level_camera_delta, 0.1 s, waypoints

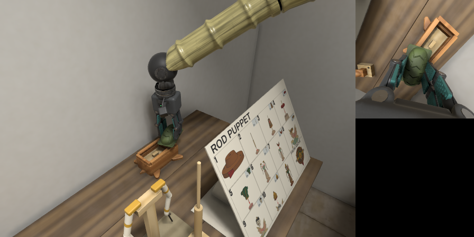R -48 480 629, 2 100 2, -92 1 38, 44. Camera 587, -2 57 82, 100 4 0

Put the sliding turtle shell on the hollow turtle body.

R525503541502535500491
